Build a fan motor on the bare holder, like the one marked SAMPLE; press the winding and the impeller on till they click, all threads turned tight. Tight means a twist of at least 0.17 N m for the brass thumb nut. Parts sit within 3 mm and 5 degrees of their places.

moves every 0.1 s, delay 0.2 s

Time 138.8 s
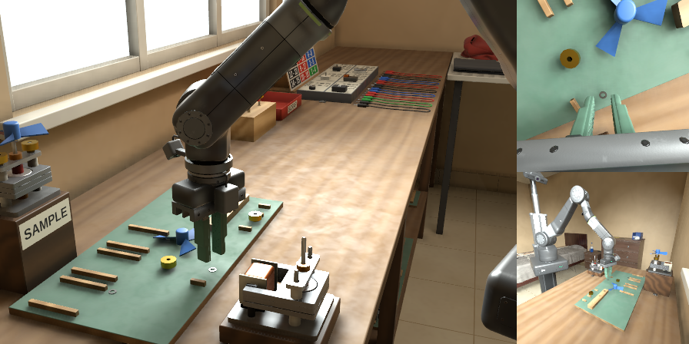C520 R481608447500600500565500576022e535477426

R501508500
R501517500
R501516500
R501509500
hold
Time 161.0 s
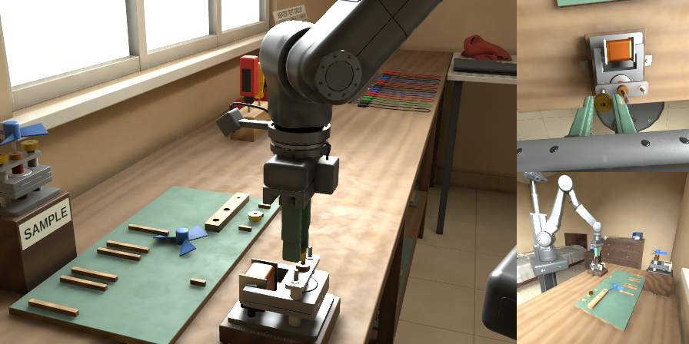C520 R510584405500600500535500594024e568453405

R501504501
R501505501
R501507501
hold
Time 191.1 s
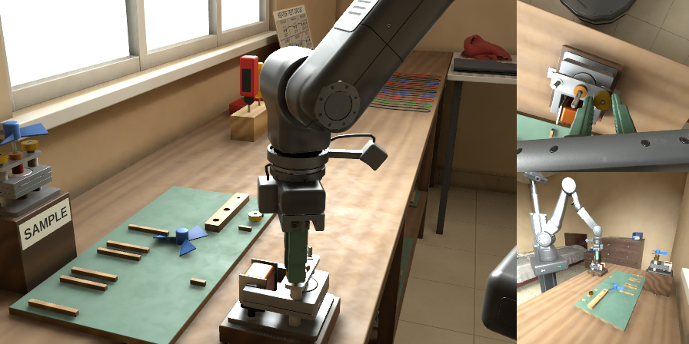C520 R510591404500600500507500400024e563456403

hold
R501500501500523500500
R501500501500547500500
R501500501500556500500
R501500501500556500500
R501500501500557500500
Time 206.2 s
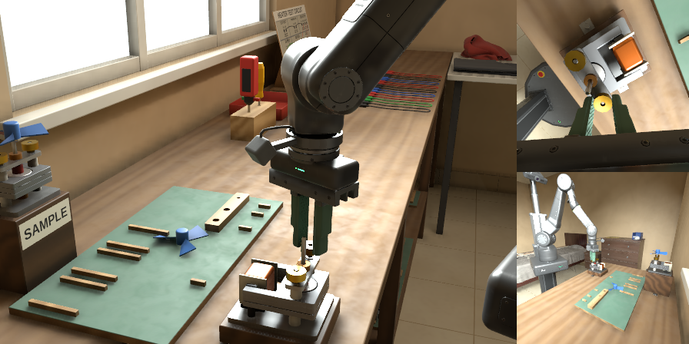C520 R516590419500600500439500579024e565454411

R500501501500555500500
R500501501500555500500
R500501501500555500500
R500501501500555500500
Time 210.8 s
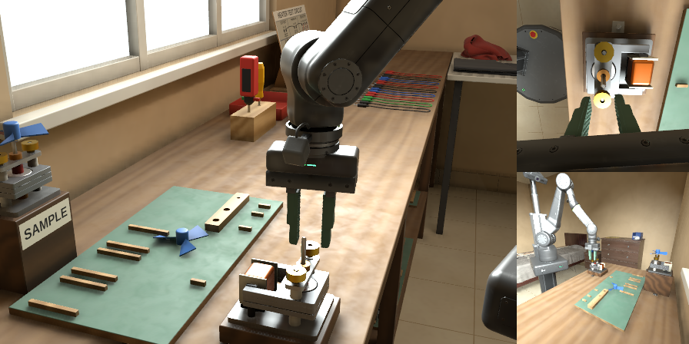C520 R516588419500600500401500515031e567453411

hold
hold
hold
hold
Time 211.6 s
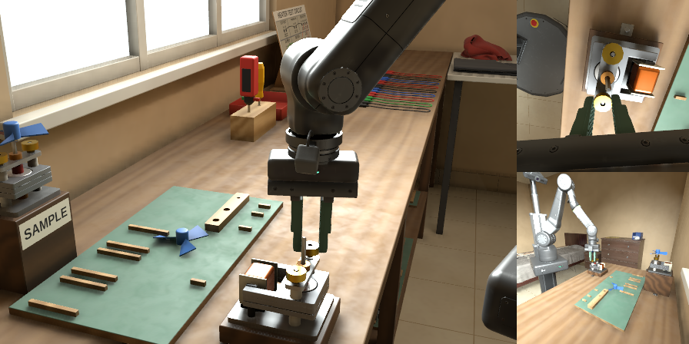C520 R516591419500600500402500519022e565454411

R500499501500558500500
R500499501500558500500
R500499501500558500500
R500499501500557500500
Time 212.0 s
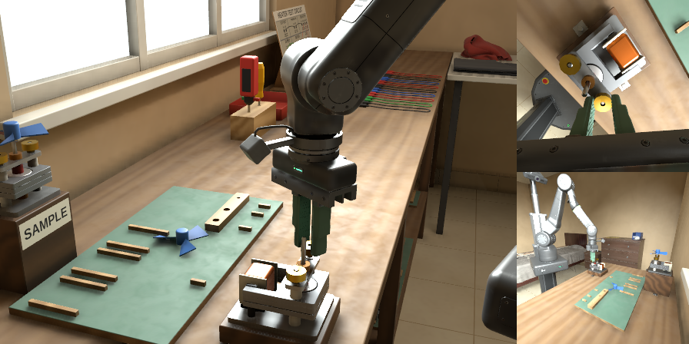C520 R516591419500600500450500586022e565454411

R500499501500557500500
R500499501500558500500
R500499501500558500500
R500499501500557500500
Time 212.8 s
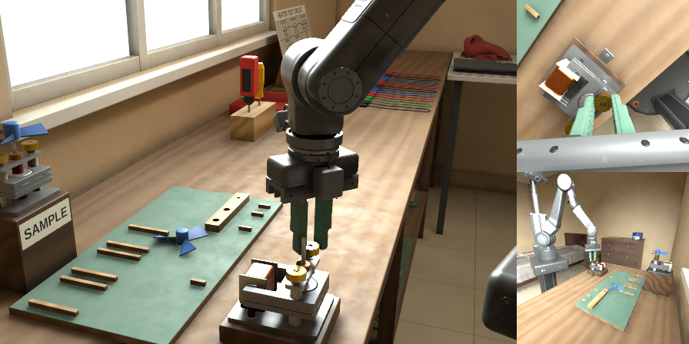C520 R516591419500600500593500536022e565454411

R500499501500557500500
R500499501500558500500
R500499501500558500500
R500499501500553500500
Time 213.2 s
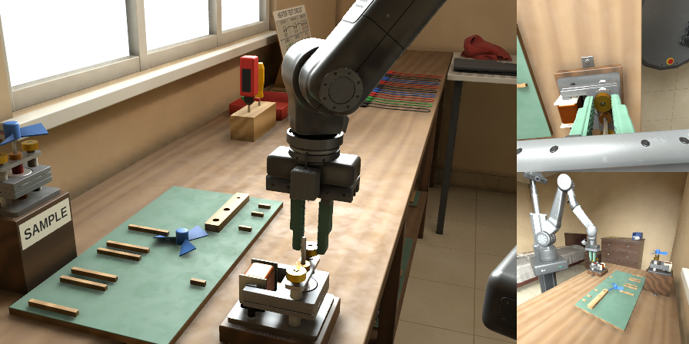C520 R516591419500600500588500453022e565454411

R500499501500533500500
R500499501500512500500
hold
hold
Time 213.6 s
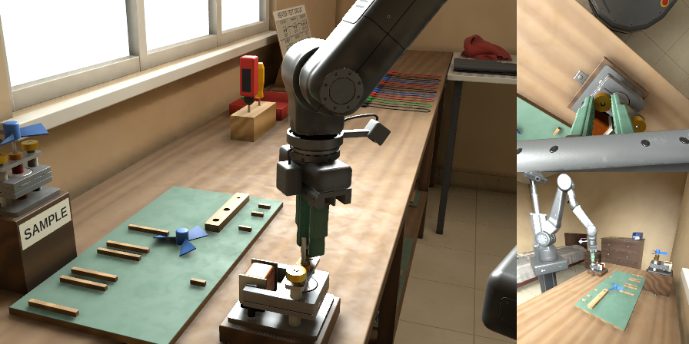C520 R516591419500600500536500407022e565454411

R500499501500500500510
R500499501500500500504
R500499501500499500500
R500495501500494500500
R500491501500486500503
R501493500500469500500
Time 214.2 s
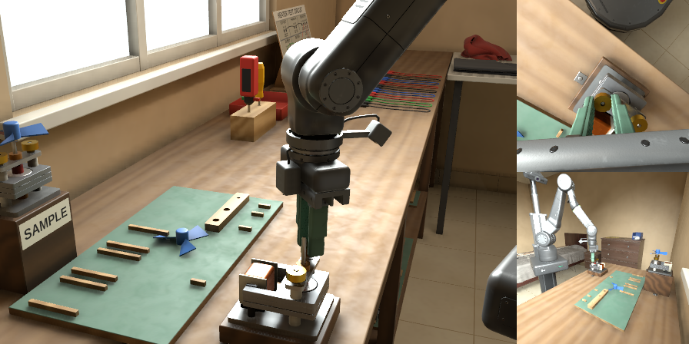C520 R516591419500600500534500406026e565454411

R501498500500453500500
R501500500500446500500
R501500500500445500500
R501500500500444500500
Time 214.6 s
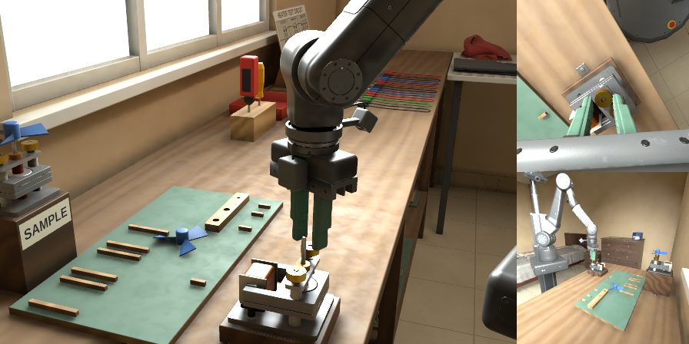C520 R516588419500600500571500430029e567453411

R501500501500444500500
R501499501500445500500
R501499501500445500500
R501499500500444500500
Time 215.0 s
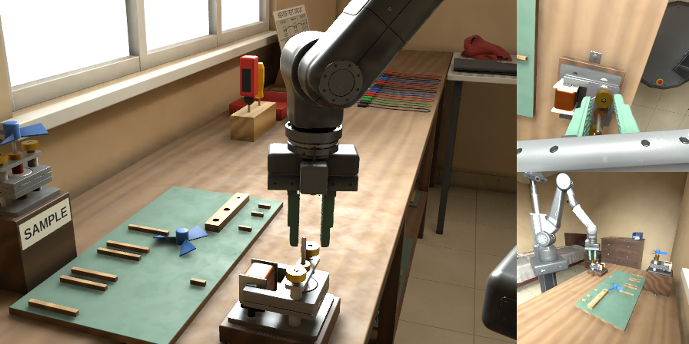C520 R516589419500600500600500506029e567453411

R501500500500444500500
R501500500500445500500
R501499501500445500500
R501499501500444500500
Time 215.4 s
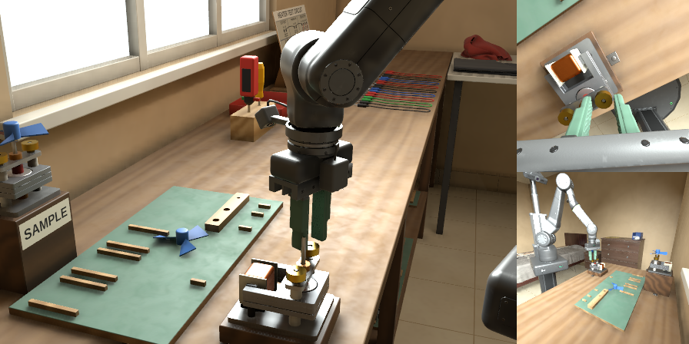C520 R516588419500600500563500578029e567453411

R501499500500444500500
R501500500500445500500
R501500500500445500500
R501500501500444500500
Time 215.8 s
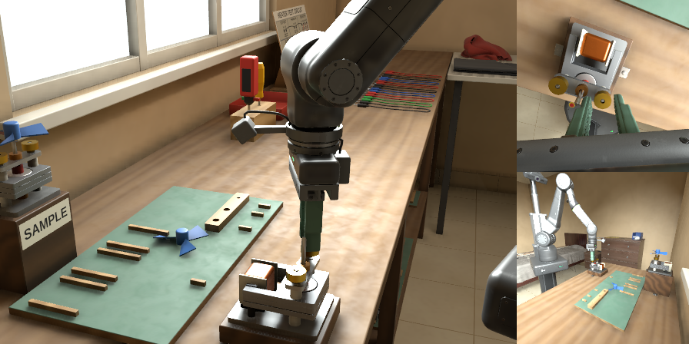C520 R516588419500600500484500599029e567453411

R501499501500444500500
R501499501500444500500
R501499500500445500500
R501500500500445500500
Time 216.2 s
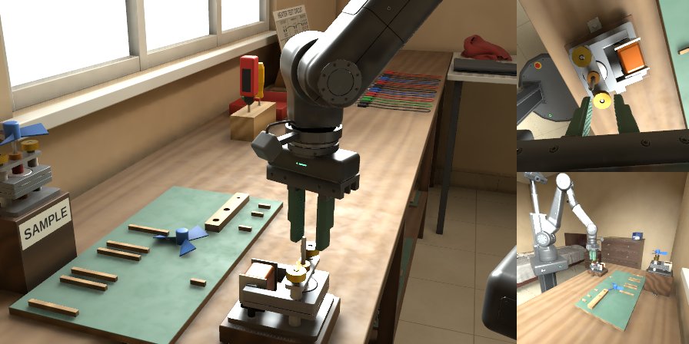C520 R516588419500600500416500554029e567453411

R501500501500448501500
R501504501500467501500
R501507500500489500471
R501505500
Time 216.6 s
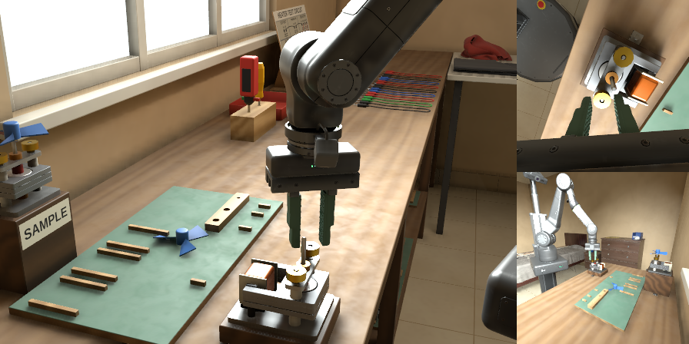C520 R516589419500600500403500476029e567453411

R501501501500500500500
hold
hold
hold
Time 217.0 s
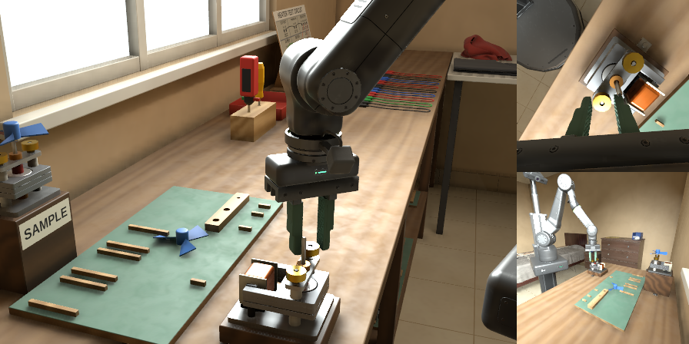C520 R516591419500600500406500466029e565454411

hold
hold
R500499500500524501500
R500499500500548501500
R500499500500556500500
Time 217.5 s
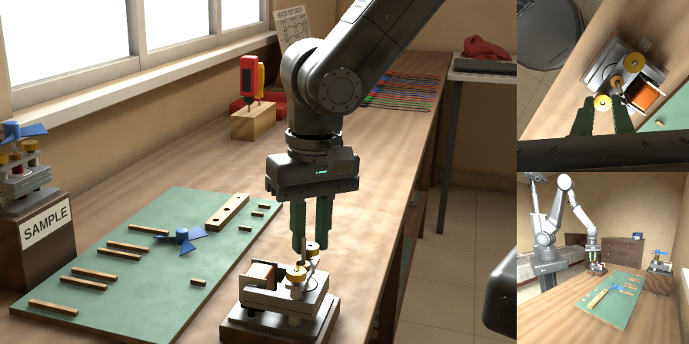C520 R516591420500600500405500470022e565454411

R500499500500557500500
R500499500500557500500
R500499500500557500500
R500499500500557501500
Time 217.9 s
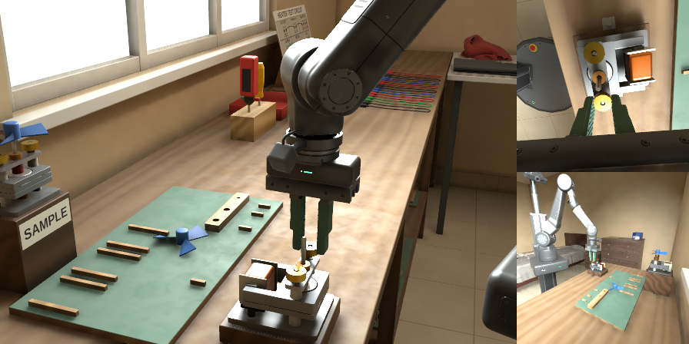C520 R516591420500600500414500551022e565454411

R500500500500557501500
R500499500500557500500
R500499500500557500500
R500499500500557500500
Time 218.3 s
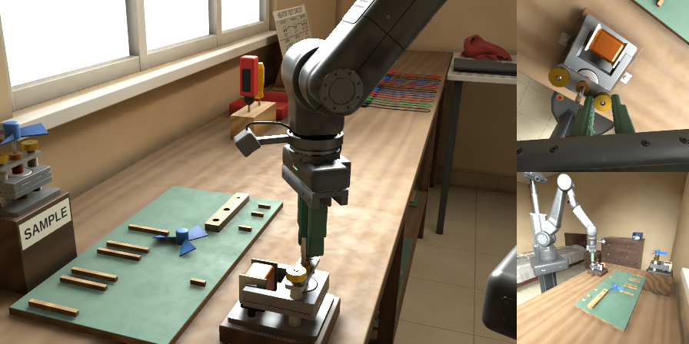C520 R516591419500600500482500598022e565454411

R500499500500557500500
R500500500500557500500
R500500501500557500500
R500499501500557500500
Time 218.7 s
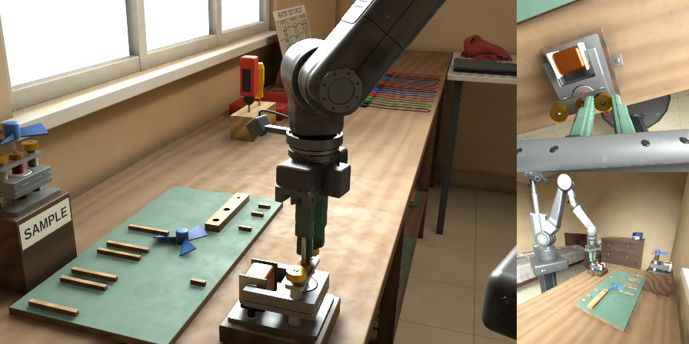C520 R516591419500600500563500578022e565454411

R500499501501557500500
R500499501501557500500
R500499501500556500500
R500499501500556500500
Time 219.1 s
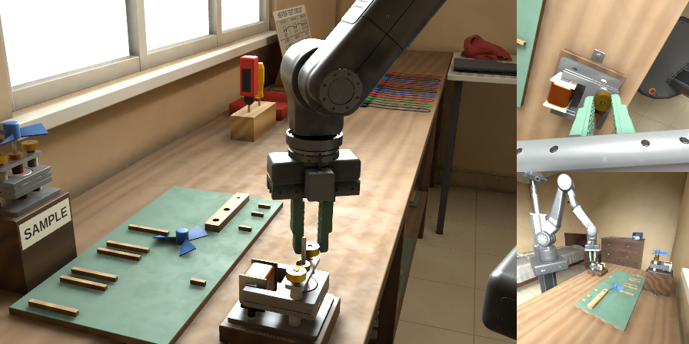C520 R516591419500600500600500503022e565454411

R500500501500557500500
R500500501500557500500
R500500501500553500500
R500500501500533500500
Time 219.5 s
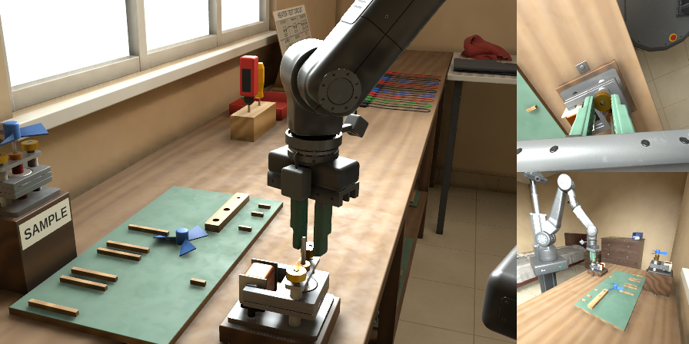C520 R516591419500600500568500427022e565454411

R500499501500512500500
hold
hold
R500499501500499500510
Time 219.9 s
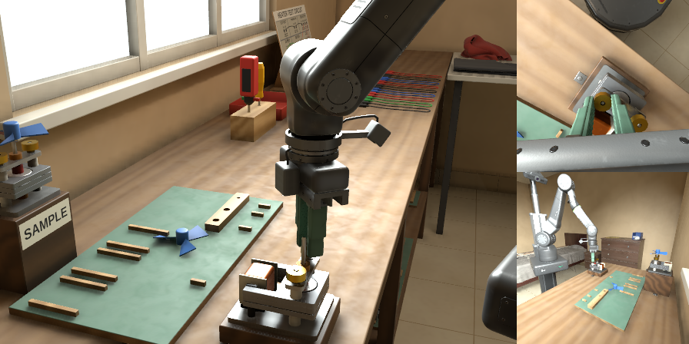C520 R516591419500600500533500406022e565454411

R500499501500499500504
hold
R500495501500494501500
R501491501500486501507
R502494501500469500500
R502498500501453500500
R501500500500445500500
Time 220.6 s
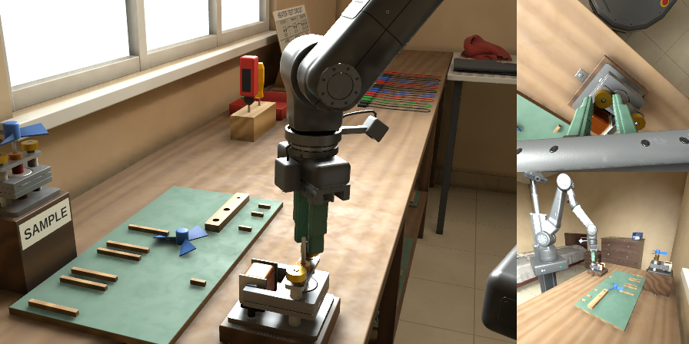C520 R516589419500600500542500409026e566453411

R501499500500444500500
R501500501500445500500
R501500501500445500500
R501500500500444500500
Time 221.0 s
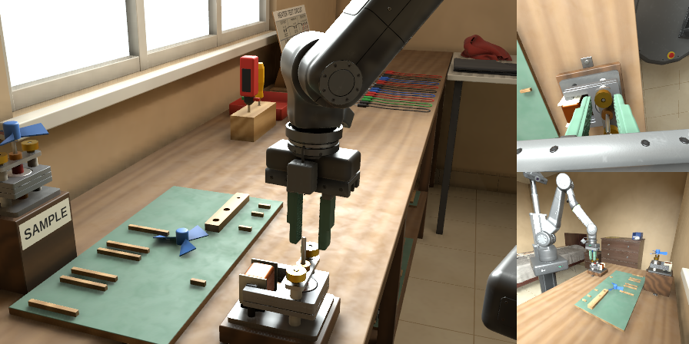C520 R516589419500600500593500464029e567453411

R501499500500444500500
R501499500500444500500
R501499501500445500500
R501500501500445500500
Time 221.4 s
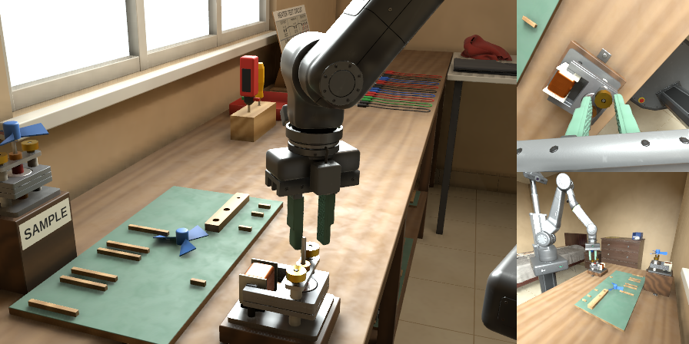C520 R516589419500600500589500545029e567453411

R501500500500444500500
R501499500500444500500
R501499501500445500500
R501499501500445500500
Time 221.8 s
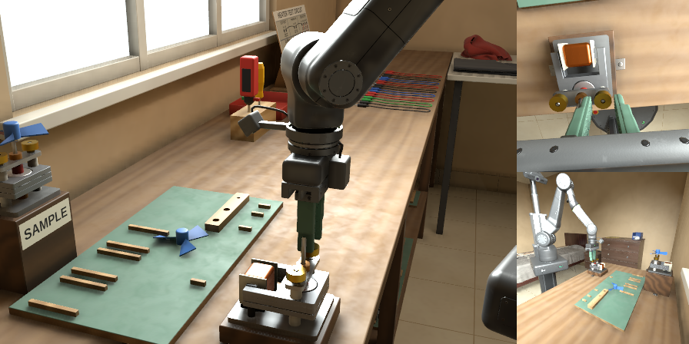C520 R516589419500600500526500597029e567453411

R501500500500444500500
R501500500500444500500
R501500501500445500500
R501499501500445500500
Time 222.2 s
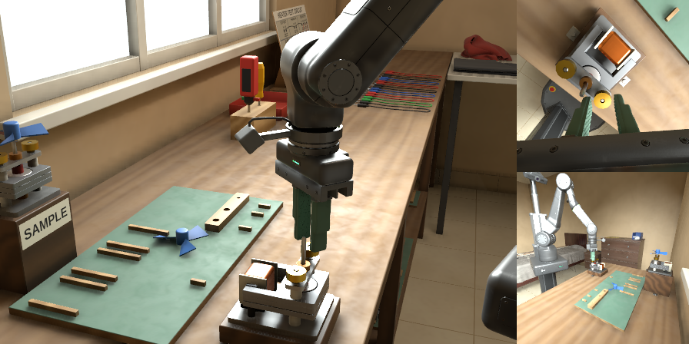C520 R516589419500600500445500584029e567453411

R501499500500444501500
R501499500500444501500
R501500501500448500500
R501504501500468500500
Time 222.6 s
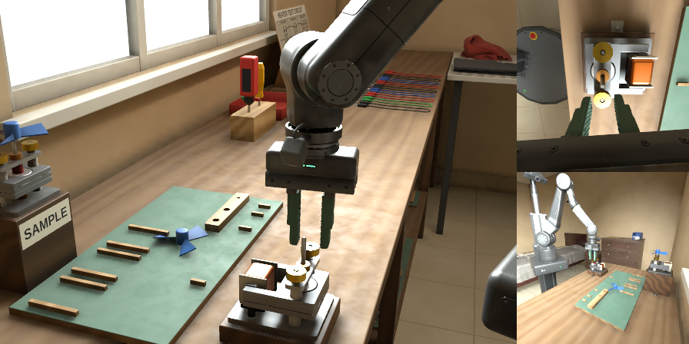C520 R516589419500600500401500515029e567453411

R501507500500489500471
R501505500
hold
hold
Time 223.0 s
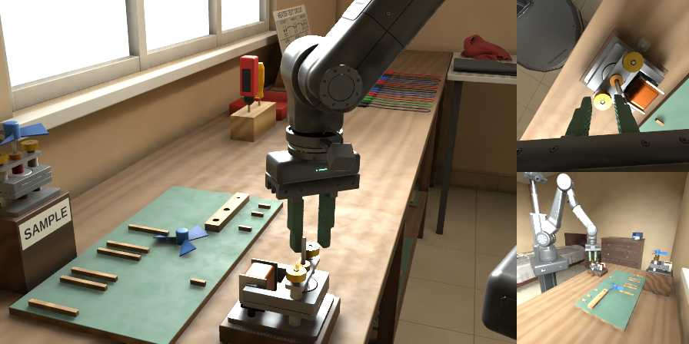C520 R516590419500600500406500466029e565454411

hold
hold
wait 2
R500500500500524500500
R500500500500547500500
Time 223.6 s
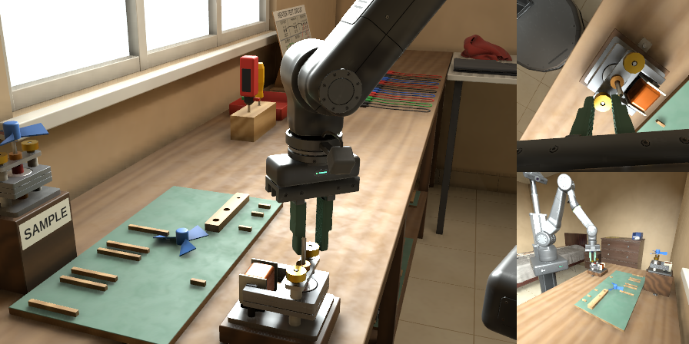C520 R516591419500600500406500466022e565454411

R500500500500556500500
R500500500500557500500
R500500500500557500500
R500500500500557500500
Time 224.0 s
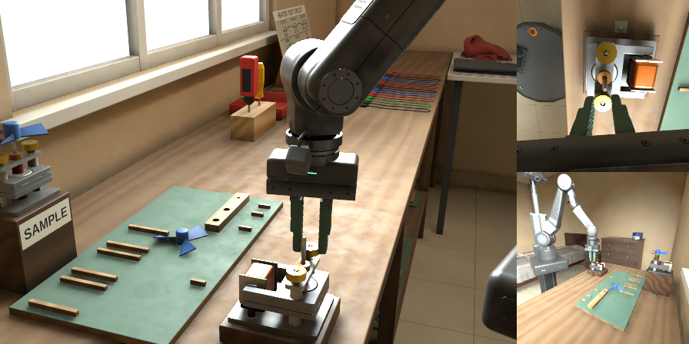C520 R516591419500600500405500531022e565454411

R500500500500558500500
R500500500500558500500
R500500500500557500500
R500500501500557500500
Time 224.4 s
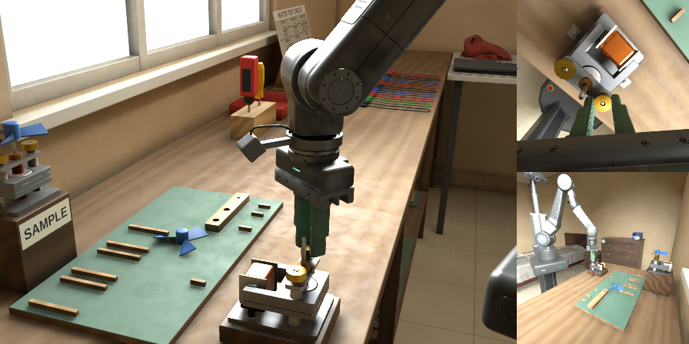C520 R516591419500600500462500592022e565454411

R500500501500558500500
R500500501500558500500
R500500501500557500500
R500500501500557500500
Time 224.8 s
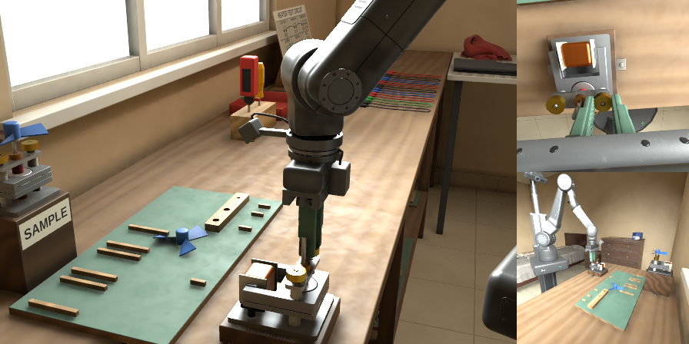C520 R516591419500600500545500590022e565454411

R500500501500557500500
R500500501500557500500
R500500501500558500500
R500500501500558500500
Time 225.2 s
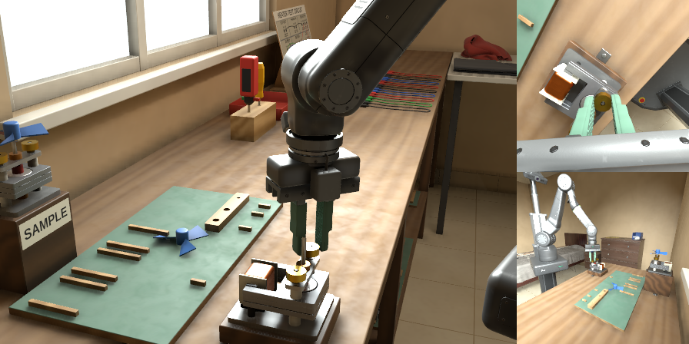C520 R516591419500600500597500526022e565454411

R500500501500557500500
R500500501500557500500
R500500501500557500500
R500500501500554500500
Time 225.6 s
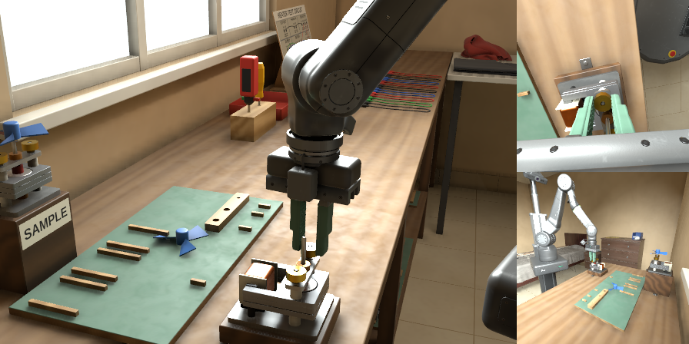C520 R516591419500600500583500444022e565454411

R500500501500534500500
R500500501500512500500
hold
hold
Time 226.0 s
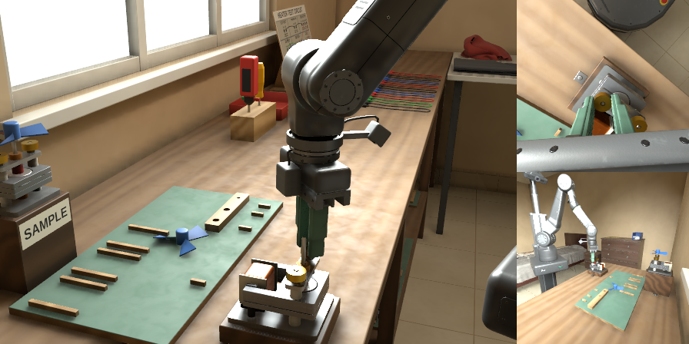C520 R516591419500600500535500406022e565454411

R500499501500500500510
R500499501500500500504
R500497501500498500500
R500493501500492500500
R500491501500478500507
R501494501500460500500
R501499500500448500500
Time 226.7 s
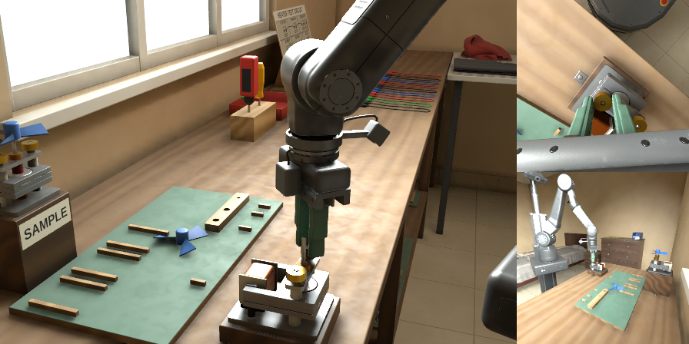C520 R516590419500600500539500408026e565454411

R501500500500444500500
R502500500500444500500
R502500500500444500500
R501499500500443500500
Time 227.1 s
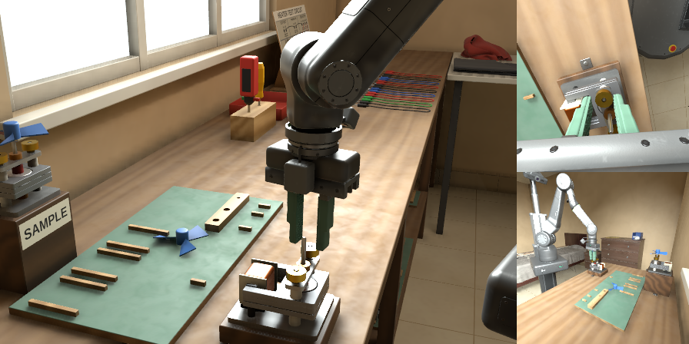C520 R516589419500600500590500456029e567453411

R501499501500443500500
R501500501500444500500
R501500501500444500500
R501500500500444500500
